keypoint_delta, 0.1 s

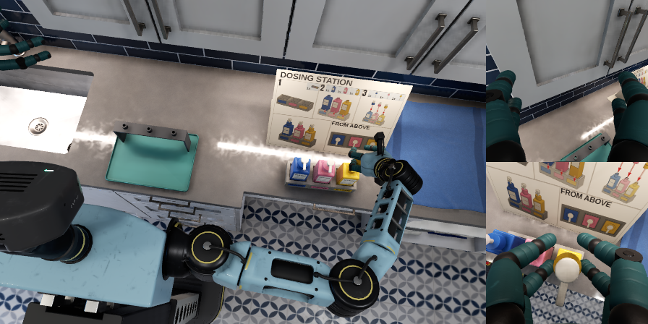R 352 962 351, -11 82 56, 98 1 17, 22, tips 18 -19 131, 19 19 131, -19 22 132, -19 -22 132. L -462 599 488, 59 24 77, 79 0 -61, 112, tips 19 66 131, 19 -66 131, -19 -66 131, -19 66 131. Base. Camera 1201, 0 95 32, 100 0 0

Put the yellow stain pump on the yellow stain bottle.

R500539499507501502498500499t500500500i500500500m500467485r500532484 L500500500501500501501500501 B500500500
